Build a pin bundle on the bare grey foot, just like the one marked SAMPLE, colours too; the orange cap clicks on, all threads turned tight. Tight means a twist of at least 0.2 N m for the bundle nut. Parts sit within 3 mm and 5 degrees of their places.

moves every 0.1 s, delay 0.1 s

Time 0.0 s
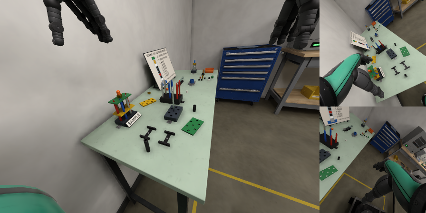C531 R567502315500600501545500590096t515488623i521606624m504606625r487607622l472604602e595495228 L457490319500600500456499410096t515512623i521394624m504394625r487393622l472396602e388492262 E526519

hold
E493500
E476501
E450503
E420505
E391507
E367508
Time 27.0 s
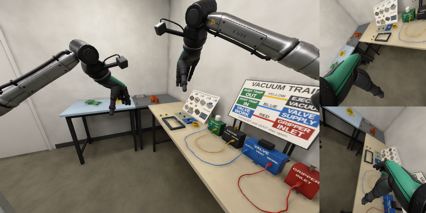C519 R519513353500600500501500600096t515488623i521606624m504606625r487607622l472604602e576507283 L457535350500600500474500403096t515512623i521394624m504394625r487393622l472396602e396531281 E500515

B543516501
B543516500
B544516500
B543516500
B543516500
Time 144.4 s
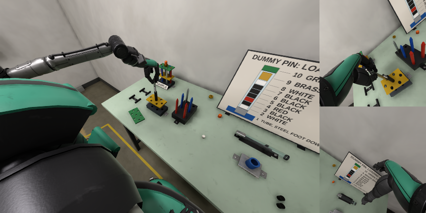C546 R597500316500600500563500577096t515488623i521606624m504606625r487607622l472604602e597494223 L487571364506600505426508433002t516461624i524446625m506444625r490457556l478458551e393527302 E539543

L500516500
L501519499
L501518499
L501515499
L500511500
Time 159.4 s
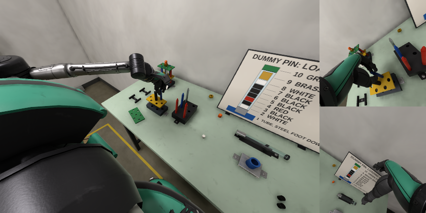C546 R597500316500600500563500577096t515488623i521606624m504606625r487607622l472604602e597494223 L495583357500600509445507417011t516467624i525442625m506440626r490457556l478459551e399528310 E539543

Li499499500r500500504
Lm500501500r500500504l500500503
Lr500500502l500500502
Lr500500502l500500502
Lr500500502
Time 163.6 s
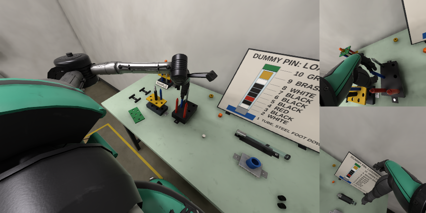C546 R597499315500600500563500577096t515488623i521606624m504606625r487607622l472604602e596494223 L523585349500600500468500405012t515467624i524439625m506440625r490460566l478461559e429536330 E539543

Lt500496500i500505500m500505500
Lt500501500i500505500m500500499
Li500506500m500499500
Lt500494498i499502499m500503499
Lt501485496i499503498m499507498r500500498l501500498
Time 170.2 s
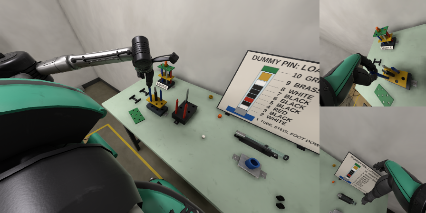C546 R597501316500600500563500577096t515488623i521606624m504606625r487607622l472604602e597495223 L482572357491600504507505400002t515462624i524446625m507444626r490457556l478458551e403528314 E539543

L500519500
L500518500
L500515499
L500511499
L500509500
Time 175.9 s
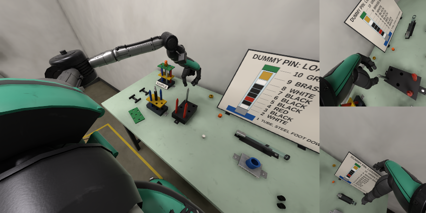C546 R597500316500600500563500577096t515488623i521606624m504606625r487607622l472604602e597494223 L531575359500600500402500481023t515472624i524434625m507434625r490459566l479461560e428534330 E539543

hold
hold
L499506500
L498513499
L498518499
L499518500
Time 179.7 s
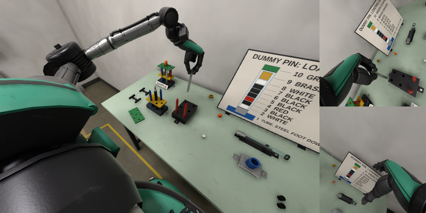C546 R597500316500600500563500577096t515488623i521606624m504606625r487607622l472604602e597494223 L531555358500600500402500480001t516461624i524443625m506446625r490458556l478459551e429528331 E539543

L477468495500509500500
L465482493500514500500e478495491
L455493491500517500500t501485494i497510496m500507496e469498486
L450499489500519501500t501483494i497511496m500508496e467501483
L449501489499520501500t501482493m500509495
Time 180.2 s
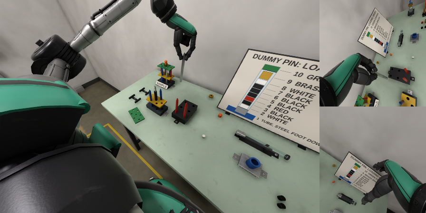C546 R597500316500600500563500577096t515488623i521606624m504606625r487607622l472604602e596494223 L517540355501600500400501499001t516460624i524443625m506446625r489457556l478458551e422524327 E539543

L451502489499519501500
L454506490499518500500i498512495
L462515492500515500500
L473528495500511501500
L485541497499506501500
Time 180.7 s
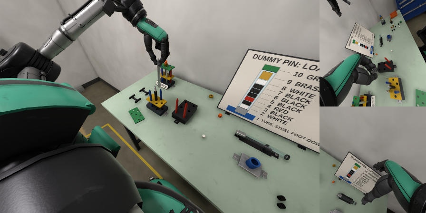C546 R597500316500600500563500577096t515488623i521606624m504606625r487607622l472604602e597494223 L492543351501600501405501531001t516460624i524443625m507446625r489457556l478458551e407526317 E539543

L495548499t500485494i497509496m499507496
L499545500t499488496i497508497m499506497
L500534500t500486495i497509497m499507497
L500520500t500484494i498511496
L500508499t500483493m499508496
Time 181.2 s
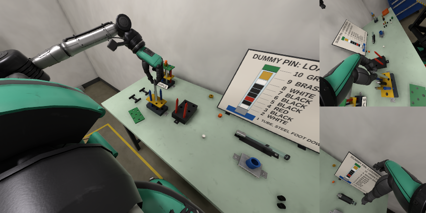C546 R597500316500600500563500577096t515488623i521606624m504606625r487607622l472604602e597494223 L489565350500600500407500536001t516461624i524442625m506446625r489457556l478458551e401527312 E539543

hold
Lt500486495i497509497m500507497
L500500500t501490496m501503498
Li497510496
Lm500502499
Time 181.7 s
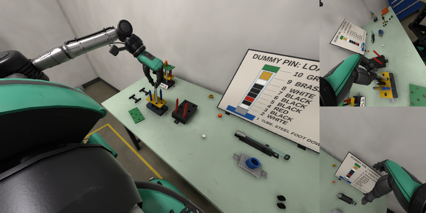C546 R597500316500600500563500577096t515488623i521606624m504606625r487607622l472604602e597494223 L489567350500600500407500536000t515459624i524442626m506449624r489457556l478458551e401527312 E539543

Lm500501500
hold
L499499501499501500500
L498499502497501499500
L498499503496500498500
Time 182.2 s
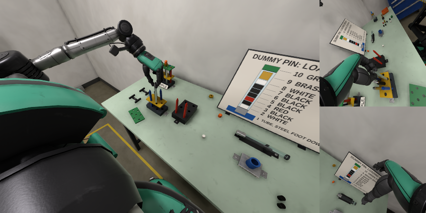C546 R597500316500600500563500577096t515488623i521606624m504606625r487607622l472604602e597494223 L488567350500600499407500537000t515460624i524442625m506449624r489457556l478458551e401527312 E539543

L498500504496500498500
L498500503497500499500
L499500501498500500500
hold
hold
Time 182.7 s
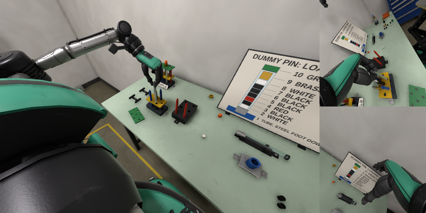C546 R597500316500600500563500577096t515488623i521606624m504606625r487607622l472604602e597494223 L488567351502600493407505537000t515460624i524442625m506449624r489457556l478458551e402527313 E539543

hold
L500499499501500499500
L499499499502500497500
L499499499502500497500
hold
L500501499t500490497i497512495
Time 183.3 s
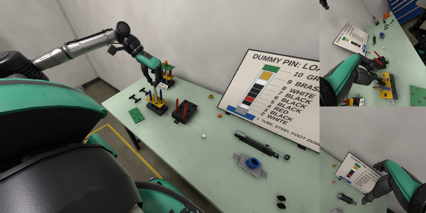C546 R597500316500600500563500577096t515488623i521606624m504606625r487607622l472604602e597494223 L488567351505600495407507537000t515460624i524442625m506449624r489457556l478458551e401527312 E539543

L500503500
L500504500
L500504500
L500504500
L500504500
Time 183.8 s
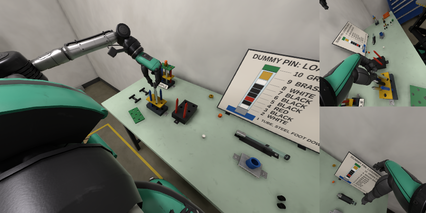C546 R597500316500600500563500577096t515488623i521606624m504606625r487607622l472604602e597494223 L488568351505600495407507537000t515460624i524443625m506449624r489457556l478458551e401527312 E539543

L500504500
L500504499
hold
hold
L500500500
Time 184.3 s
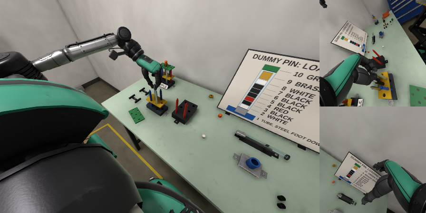C546 R597500316500600500563500577096t515488623i521606624m504606625r487607622l472604602e597494223 L487570351505600495407507537000t515460624i524443625m506449624r489457556l478458551e400527312 E539543

hold
Lm500499500
L500504500
L500511500
L500517500
L500519499
L500517499
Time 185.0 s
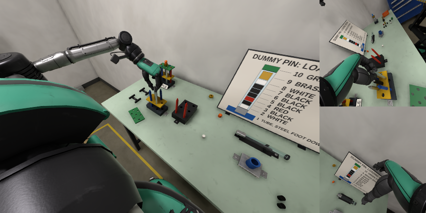C546 R597500316500600500563500577096t515488623i521606624m504606625r487607622l472604602e597494223 L488575351505600495407507537000t514460624i524442625m506449624r489457556l478458551e400527312 E539543

L499513499
L500510500
L500509500
L500507500
hold
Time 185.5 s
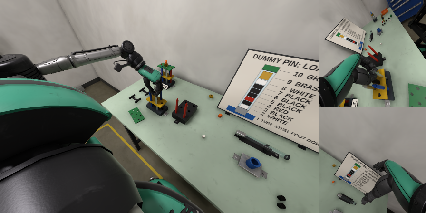C546 R597500316500600500563500577096t515488623i521606624m504606625r487607622l472604602e597494223 L487582351505600495407507537000t514460624i524443625m506448624r489457556l478458551e401528312 E539543

hold
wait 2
Lt501493498i498509497
Lt500497499i499503499
Lt500501500i500499500m500499500
Lt500501500i500499500m500498500
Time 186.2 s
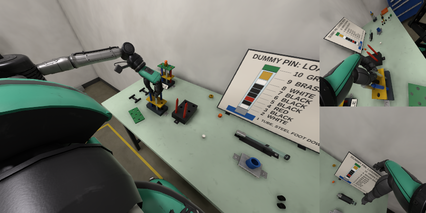C546 R597500316500600500563500577096t515488623i521606624m504606625r487607622l472604602e597494223 L487583351505600495407507537000t515460624i524442625m506448624r489457556l478458551e401528312 E539543

Lt500502500i500499500m500498500
Lt500503500i499499499m500497500
Lt500506500i499497499m500493501r500501501l500501501
Li499497499m500491501r500501502l500500503
Li499498500m501490502r500502506l500501504
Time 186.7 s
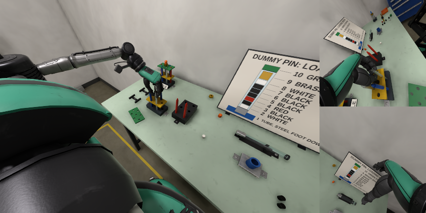C546 R597500316500600500563500577096t515488623i521606624m504606625r487607622l472604602e597494223 L487583351505600495407507537008t514464624i524437625m505446623r489457556l478458551e401528312 E539543

Lm501491502r500501504l501502506
Lt501501500m501495501r500501507
Li500502500m500501500l501500502
Li500503500m500503500r501501505l501500502
Lm500503500r501500504
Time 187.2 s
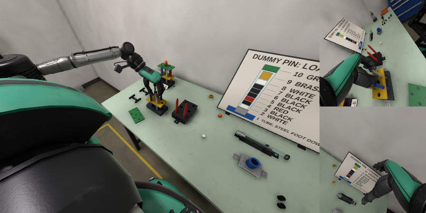C546 R597500316500600500563500577096t515488623i521606624m504606625r487607622l472604602e597494223 L487583351506600495407507537017t515468624i523435625m506435625r490460563l478460557e401528312 E539543

Lr500500504
L500500499t500504500i500497500m500497500l500501501
L500492499r500500504
L501480499t500504500
L503467498500499500500r500499500
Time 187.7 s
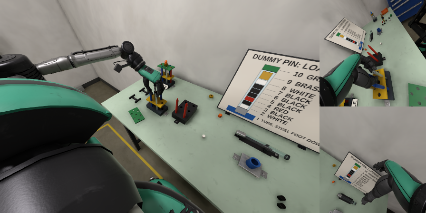C546 R597500316500600500563500577096t515488623i521606624m504606625r487607622l472604602e597494223 L487580351505600495407507537021t515471624i523435625m506435625r490460568l479461559e400528311 E539543

L508462495500497501500r500500498
L520470489500492501500
L534482483501488502500
L543493478501485502500
L548497475501483502500
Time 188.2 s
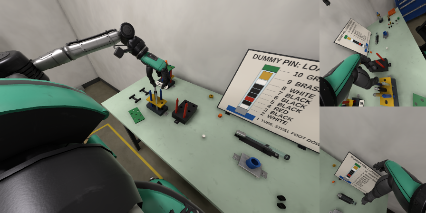C546 R597500316500600500563500577096t515488623i521606624m504606625r487607622l472604602e597494223 L496566346504600496404505527023t515472624i523435625m506435625r490460567l479461559e402527313 E539543

L549499474501483502500e519503519
L548501475502483502500
L540508479502486501500
L530516484501489500500
L516521492
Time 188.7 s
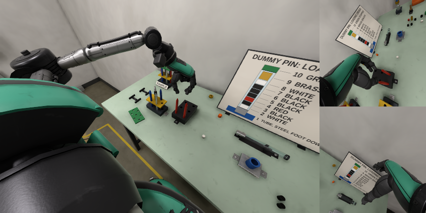C546 R597500316500600500563500577096t515488623i521606624m504606625r487607622l472604602e597494223 L520567334500600500400500498023t515472624i523435625m506434625r490460567l479461559e413530322 E539543

L505520497500498500500
L499513500
hold
hold
hold
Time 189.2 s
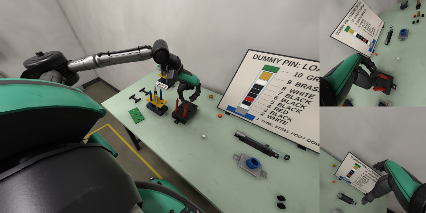C546 R597500316500600500563500577096t515488623i521606624m504606625r487607622l472604602e597494223 L524575332500600500400500492023t515472624i523435625m506434625r490460567l479461559e416532324 E539543

hold
L500500500
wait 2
L499506499
L499513499
L499518500500499500500
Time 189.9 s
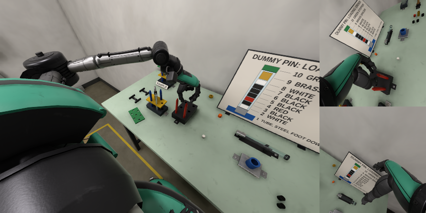C546 R597500316500600500563500577096t515488623i521606624m504606625r487607622l472604602e597494223 L523577331500600500400500492023t515472624i523435625m506434625r490460567l479461559e416532324 E539543

L500518501
L500517500
L500514499
L500508499
L500502500
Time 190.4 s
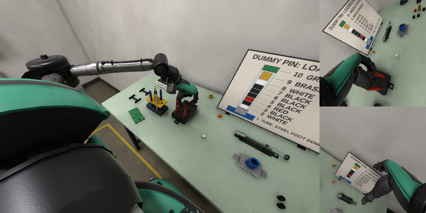C546 R597500316500600500563500577096t515488623i521606624m504606625r487607622l472604602e597494223 L523585331500600500400500491023t515472624i523435625m506434625r490460567l479461559e415534324 E539543

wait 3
Lt500498500i500503500m500503500
Lt500496500i500505500m500505500
Li500505500m500505500
Lt500496500i500505500m500505500
Lt500497500i500505500m500505500
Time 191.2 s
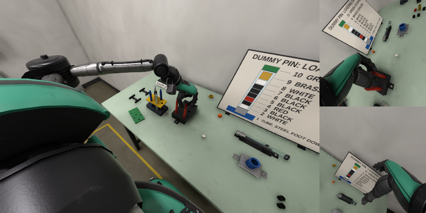C546 R597500316500600500563500577096t515488623i521606624m504606625r487607622l472604602e597494223 L523586332500600500400500491015t515469624i523439626m506439625r490460567l479461559e415534324 E539543

Lt500497500i500506500m500505500
Lt500497501i500506500m500505500
Lt500496501i500506500m500505500
Lt500499499i500502499m500501499
Lt501491497i499504498m500503498r500500498l500499499
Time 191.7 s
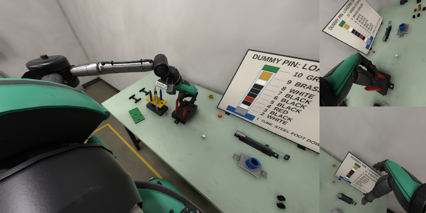C546 R597500316500600500563500577096t515488623i521606624m504606625r487607622l472604602e597494223 L523585332500600500400500491005t515466625i524446626m506446626r490460567l479461559e415534324 E539543

Lt501484494i498506497m499506496r500500497l501500497
Lt502480492i498509496m499509495l501500497
Lr500500497l501499497
Lt502482493i498510496m500510495r500500497l501500497
Ll500500498
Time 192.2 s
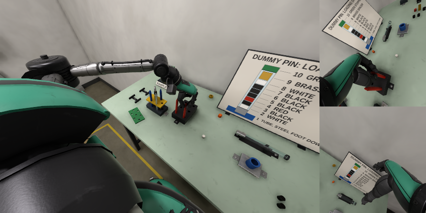C546 R597500316500600500563500577096t515488623i521606624m504606625r487607622l472604602e597494223 L523586332500600500400500491002t516463623i524447625m506446625r491460563l479460556e415534324 E539543

Lr500500497l500500498
Ll500500498
L500498499r500500497l500499498
L500489499
L500477500r499499498l500499499
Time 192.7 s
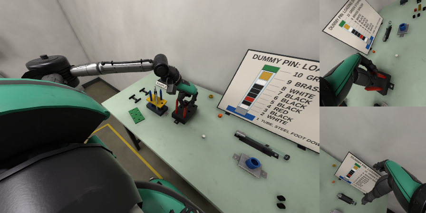C546 R597500316500600500563500577096t515488623i521606624m504606625r487607622l472604602e597494223 L523585331500600500400500491002t516463624i525447625m507446625r491460559l479460553e415534323 E539543

L499464500
L499455499
L500449499r500499499l500499499
L500447500e508487505
L500447500e508485505
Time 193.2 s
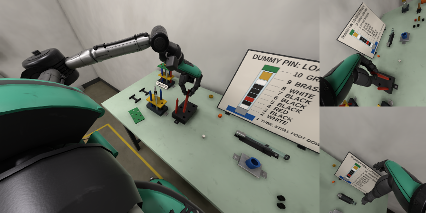C546 R597500316500600500563500577096t515488623i521606624m504606625r487607622l472604602e597494223 L523563332500600500400500491002t516463624i525447625m507446625r490459557l478459551e416530324 E539543

L498449501500499500500r500498499e509488505
L493458505500496500500
L486470509500492501500
L478482515500488500500
L472492519500484500500
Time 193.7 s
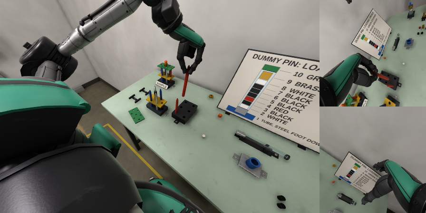C546 R597500316500600500563500577096t515488623i521606624m504606625r487607622l472604602e596494223 L518541335500600500402500481002t516463624i525447625m507446625r490457556l478458551e416524324 E539543

L468498522500482500500
L468499522500482500500
L468500522500482500500
L469500522500482501500
L468500522500481501500
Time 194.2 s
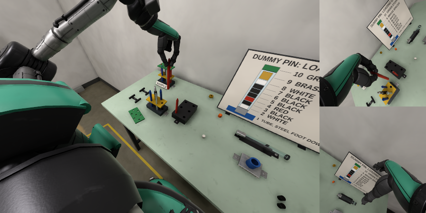C546 R597500316500600500563500577096t515488623i521606624m504606625r487607622l472604602e597494223 L503540346500600500412500452002t516463624i525447625m507446625r490457556l478458551e406525317 E539543

L468500522500481500500
L468500522500482500500
L469500522500482500500
L471504520500483501500
L475511517500486501500
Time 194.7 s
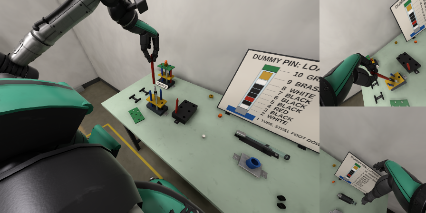C546 R597500316500600500563500577096t515488623i521606624m504606625r487607622l472604602e597494223 L486541358500600500433500426002t516463624i525447625m507446625r490457556l478458551e398525309 E539543

L483524512500490500500
L490536507501494500500
L496544503e492504489
L499544501
L501535500500500500500
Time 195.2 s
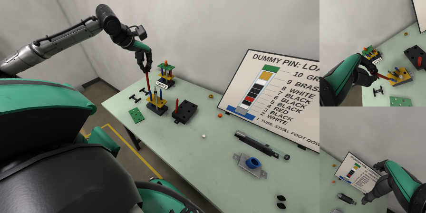C546 R597500316500600500563500577096t515488623i521606624m504606625r487607622l472604602e597494223 L480558363500600500443500418002t516463624i525447625m507446625r490457556l478458551e393525302 E539543

L500525499
L500512499
hold
L500500499
hold
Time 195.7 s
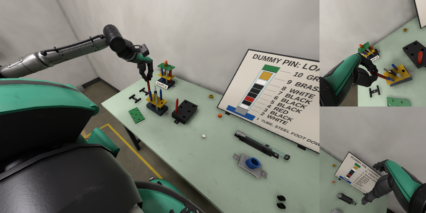C546 R597500316500600500563500577096t515488623i521606624m504606625r487607622l472604602e597494223 L479567363500600500444500417002t516463624i525447625m507446625r490457556l478458551e392526301 E539543

hold
hold
L500499501501500499500
L501499501502500499500
L501500501502500499500t503482494i496510496
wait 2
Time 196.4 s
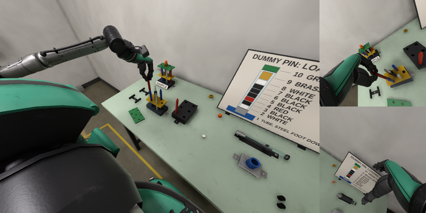C546 R597500316500600500563500577096t515488623i521606624m504606625r487607622l472604602e597494223 L480567363501600502443502418002t516463624i524447625m507446625r490457556l478458551e392525300 E539543

L499503500
L499505500
L500505500
L500504500
L500505500
